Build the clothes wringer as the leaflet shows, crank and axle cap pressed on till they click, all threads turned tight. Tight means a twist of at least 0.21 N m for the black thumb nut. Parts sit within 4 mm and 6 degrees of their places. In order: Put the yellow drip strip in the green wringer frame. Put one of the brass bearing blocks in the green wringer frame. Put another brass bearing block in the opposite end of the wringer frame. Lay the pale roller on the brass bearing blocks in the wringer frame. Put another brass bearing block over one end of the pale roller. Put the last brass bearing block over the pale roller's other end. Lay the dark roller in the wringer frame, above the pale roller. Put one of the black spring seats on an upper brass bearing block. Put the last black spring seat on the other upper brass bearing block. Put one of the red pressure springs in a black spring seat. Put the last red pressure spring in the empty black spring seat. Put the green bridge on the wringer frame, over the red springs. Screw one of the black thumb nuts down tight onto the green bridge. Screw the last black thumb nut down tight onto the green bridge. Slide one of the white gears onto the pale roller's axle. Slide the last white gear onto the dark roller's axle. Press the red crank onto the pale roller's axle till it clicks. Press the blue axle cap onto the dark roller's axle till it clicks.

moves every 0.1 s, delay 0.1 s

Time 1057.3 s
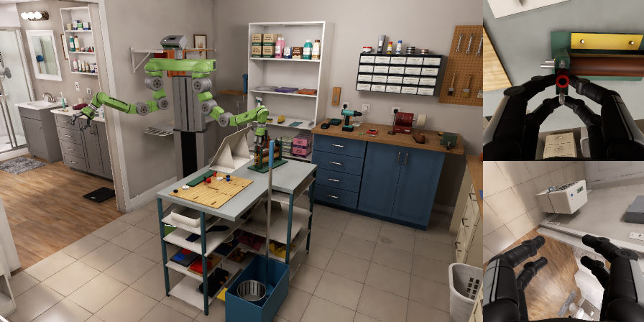C521 R216644788444570456445429456053t519466646i518535646m482535646r482466646e307628860 L536682791500600501566499575012t518513646i518484646m482495646r482506646e472641828

L500504501
hold
hold
hold
Lt500494498i500509497m500510496r500490496
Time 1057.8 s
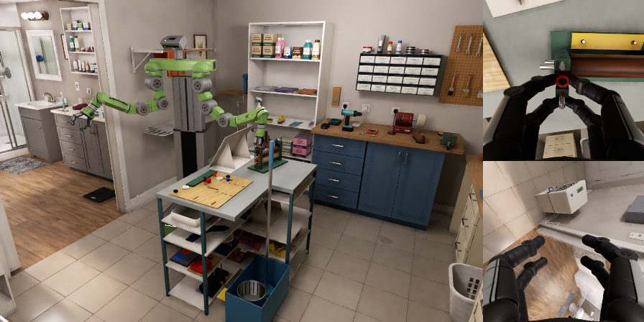C521 R216644787444570456445429456053t519466646i518535646m482535646r482466646e307628860 L537684791500600501566499575012t518513646i518484646m482495646r482506646e472641828

Lt500501500i500501500m500501500r500499500
Li500499500m500499500r500501500
Lt500501500i500498500m500499500r500501500
Lt500501499m500498499r500502499
Lt500502499i500498499m500498499r500502499
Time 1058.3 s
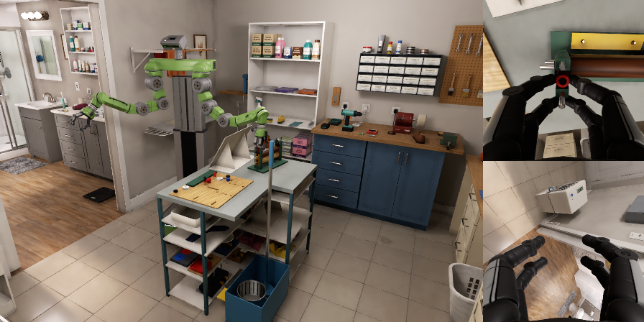C521 R216644787444570456445429456053t519466646i518535646m482535646r482466646e307628860 L537684791500600501566499575017t518515647i518482646m482493647r482508647e472641828

Lt500508500i500492500m500488500r500512500
Li500491500m500485500r500513500
Lt500505501i500494501
Li500499500m500493500r500506500
L499497501i500502500
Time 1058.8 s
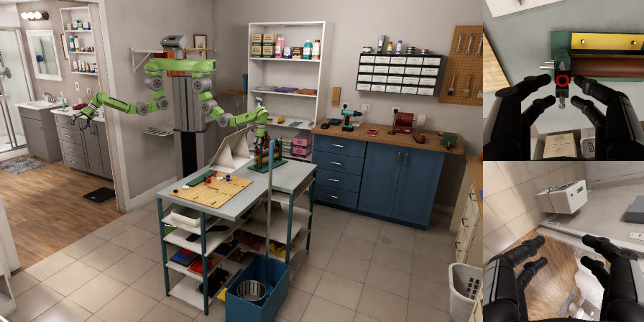C521 R216644788444570456445429456053t519466646i518535646m482535646r482466646e307628860 L537683791500600501566499575033t518523647i518474646m482479646r482520646e472641828

L499492501i500504501
L499481501
L498466501i500502500
L491461498500501500500
L479465492500502500500
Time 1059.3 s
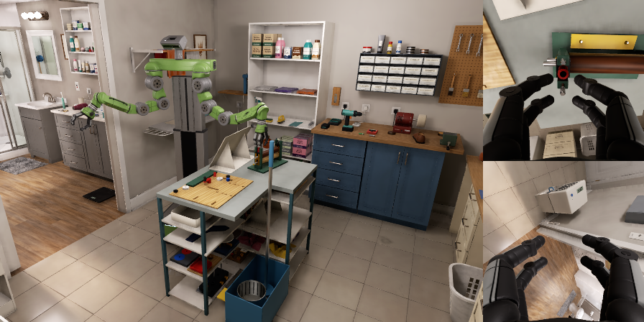C521 R216644787444570456445429456053t519466646i518535646m482535646r482466646e307628860 L535672791501600500566499575029t518523647i518478647m482478646r482522646e472636827

L465479485500504500500t500499500
L453494479500505500500
L445506476500506501500
L442511475500506501500
L443513475500506501500
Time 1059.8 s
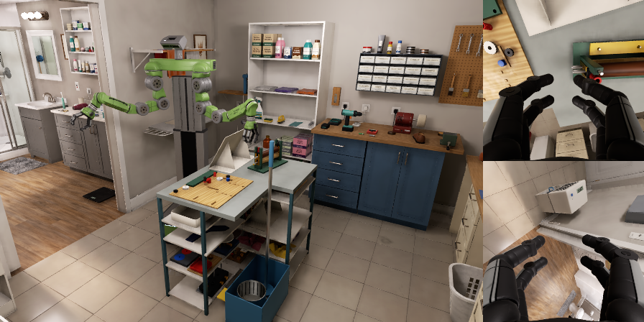C521 R216645787444571456445429456053t519466646i518535646m482535646r482466646e307628860 L512669780501600500573499569028t518522647i518478646m482478646r482522646e457635827

L443513475500506501500
L444513475500506501500
L444514475500506501500
L446518476499506501500
L450525478499505501500
